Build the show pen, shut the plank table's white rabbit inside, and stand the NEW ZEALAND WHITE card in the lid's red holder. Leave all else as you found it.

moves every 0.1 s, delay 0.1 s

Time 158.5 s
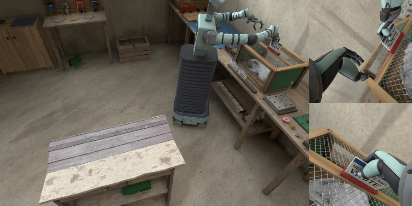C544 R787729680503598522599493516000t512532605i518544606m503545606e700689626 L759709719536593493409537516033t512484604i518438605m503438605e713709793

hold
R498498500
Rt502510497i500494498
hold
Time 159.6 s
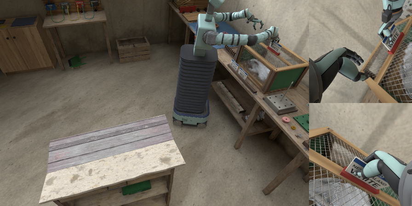C544 R787730679503597522599494516000t513532605i518544606m503545606e700690625 L759709719536593493409537516033t512484604i518438605m503438605e713709793

R498499499t501505498i499497499m500499499
R498500499t500499500i500501500m500499500
R498500500m500501500
R498500500t500499500i500502500m500502500
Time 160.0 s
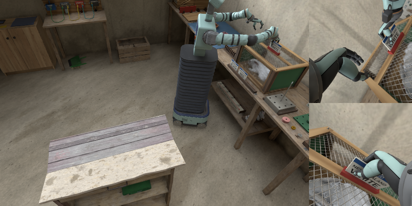C544 R787730679503597522599494516002t513531605i518544606m503546606e700690625 L759709719536593493409537516033t512484604i518438605m503438605e713709793

R498501499t500498500i500502500m500503500
R498501499t500497500i500503500m500503500
R499500499t500493500i500510500m500508500
R499498499t500492500i500512500m500509500
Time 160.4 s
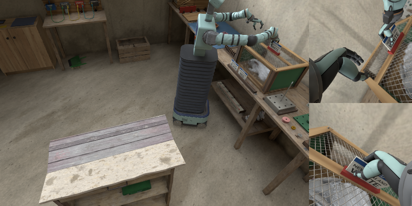C544 R786731679503597522599494516006t512529605i518546606m503548606e700691625 L759709719536593493409537516033t512484604i518438605m503438605e713709793

R498486497t500494499i499509499m500507499
R497473494t500497499e499486499
R497466492i500501500m500501500e498482499
R496465489
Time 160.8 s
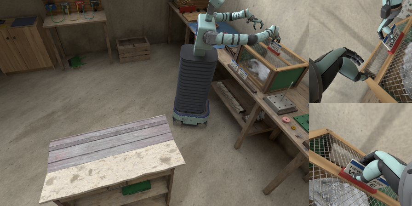C544 R787726678503597522599494516023t512522604i518557605m503557605e699687625 L759709719536593493409537516033t512484604i518438605m503438605e713709793

R491466483500499498500i500499500
R485469476499497496500
R479476467498496494500
R474482461498495492500
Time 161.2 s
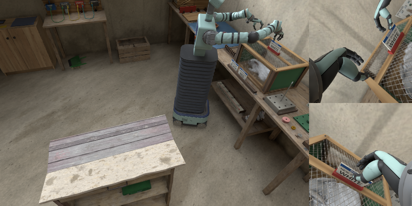C544 R783712671506598521598490518023t512522604i518557605m503557606e696680617 L759709719536593492409537516033t512484604i518438605m503438605e713709793

R471484458498495491500
R471485458497495491500
R471485460497494491500e467498461
R472485460497494492500e465497465
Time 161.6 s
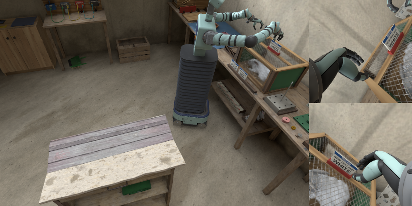C544 R772705653518597518594478525023t512522604i518556605m503557606e683679597 L759708719536593493409537516033t512484604i518438605m503438605e713709793

R472485460497495492500
R472486461497495491500
R475488465498495492500
R480490472498496494500
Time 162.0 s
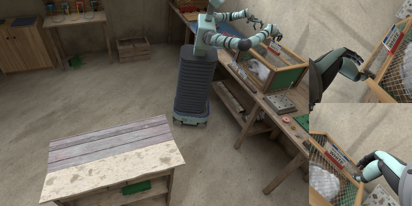C544 R760699636530594516588467534023t512522604i518556605m503557606e666678582 L759709719536593493409537516033t512484604i518438605m503438605e713709793

R489494485
R497497496
hold
hold
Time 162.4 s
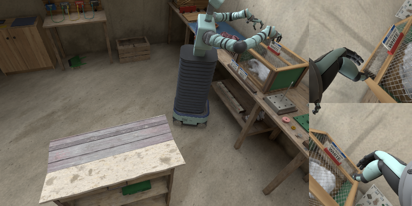C544 R755696628534593515585463538023t512522604i518556605m503557606e658679577 L758708719537593493409537516033t512484604i518438605m503438605e713709793

hold
hold
R497499501
R498499502
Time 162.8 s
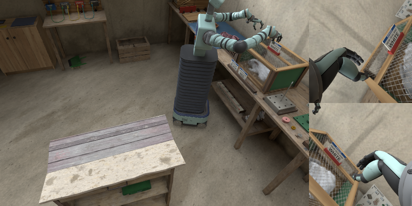C544 R755696628534593515585463538023t512522604i518556605m503557606e658679578 L759709719536593493409537516033t512484604i518438605m503438605e713709793

hold
hold
hold
hold
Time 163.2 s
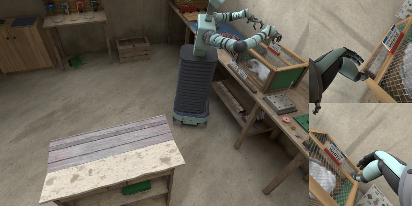C544 R755696629534593515585463538023t512522604i518556605m503557606e658679578 L759708719537593493409537516033t512484604i518438605m503438605e713709793

hold
hold
hold
hold
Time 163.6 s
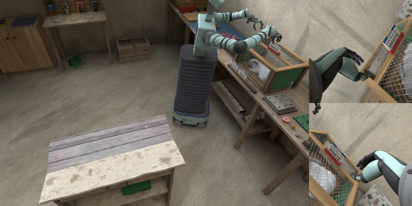C544 R755696629534593515585463538023t512522604i518556605m503557606e658679578 L759708719537593493409537516033t512484604i518438605m503438605e713709793

hold
hold
hold
hold
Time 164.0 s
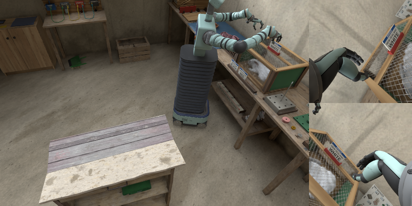C544 R755696629534593515585463538023t512522604i518556605m503557606e658679578 L759708719537593493409537516033t512484604i518438605m503438605e713709793

done
